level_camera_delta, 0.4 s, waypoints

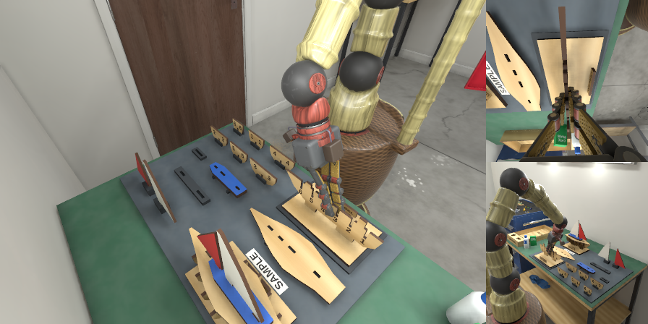R 180 483 358, 28 90 -34, 78 -1 62, 5. Base. Camera 1361, -2 69 73, 100 4 0

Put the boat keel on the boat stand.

R500500500500500500513 B500500500
